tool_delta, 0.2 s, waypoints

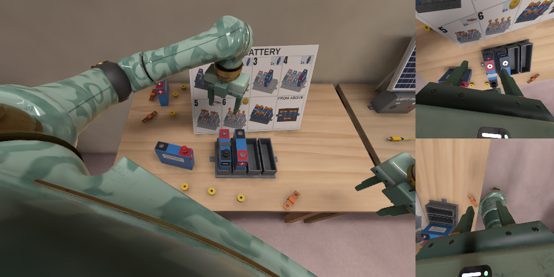R 375 423 102, 1 100 1, 41 0 -91, 50. L 49 428 387, 0 100 1, 90 1 -44, 72. Base. Camera 646, 0 85 53, 100 0 0

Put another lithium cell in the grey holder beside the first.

R500500500 L509439496501502491500 B500500500
